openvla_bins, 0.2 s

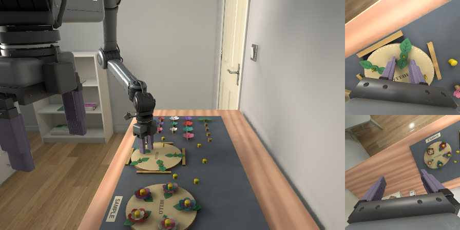R -173 39 335, 1 93 37, 30 -36 89, 94. L -112 143 991, 1 93 37, 62 -29 73, 36. Base. Camera 530, -1 -93 -37

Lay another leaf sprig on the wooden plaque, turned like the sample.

128 128 128 128 128 128 255 128 128 128 128 128 128 109 128 128 128
